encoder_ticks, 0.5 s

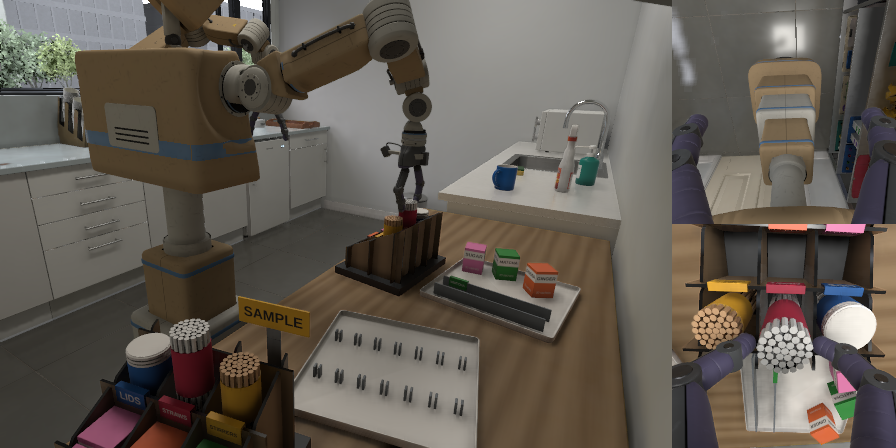R joints -7 115 -11 112 -64 17 122, 259 -541 1030, 0 0 -100, 99 -13 0, 47, tips 0 -32 146, 0 32 147. L joints 130 -13 -107 79 -71 43 -87, 348 -5 1152, 0 0 -100, 0 -100 0, 126, tips 0 75 146, 0 -74 147. Torso joints 582. Base. Camera -687 -902 1309, 81 49 -32, 53 -85 3
1972,3362,1925,3318,1325,2237,3440,47,0,-32,146,0,32,147,3531,1906,826,2947,1240,2538,1056,126,0,75,146,0,-74,147,582,0,0,2048

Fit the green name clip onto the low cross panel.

1986,3375,1929,3317,1315,2256,3439,52,0,-35,146,0,34,147,3531,1907,826,2948,1240,2537,1056,126,0,75,146,0,-74,147,582,0,0,2048
